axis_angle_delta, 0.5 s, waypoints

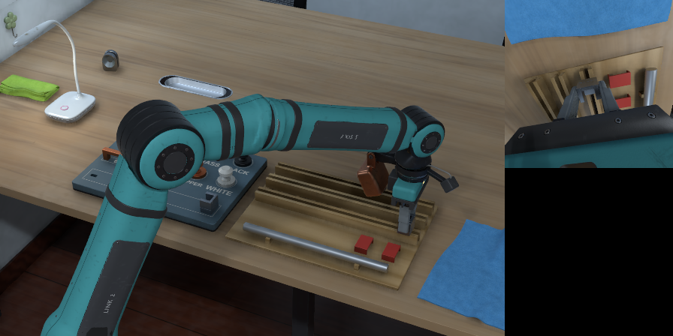R 611 -568 808, 0 0 -100, -99 16 0, 36. Camera -801 -661 1935, 78 24 -58, 28 -96 -2

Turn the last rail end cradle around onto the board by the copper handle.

position: 0.0 0.4 3.3; rotation: 0.73 0.68 0.00 0.1; gripper: 2.6
